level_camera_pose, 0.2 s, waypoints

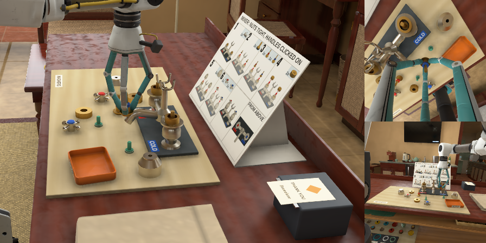R -107 511 1063, -1 100 0, -87 -1 -49, 19, tips 0 -15 199, 15 8 200, -13 8 200. Base. Camera 626, 3 45 89, 100 -6 0
R473628516499600500413499451019t500500500i500500500m500500500 B500500500

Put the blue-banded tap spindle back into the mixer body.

R487621515500600500413500451004t500508498i488493496m513493495
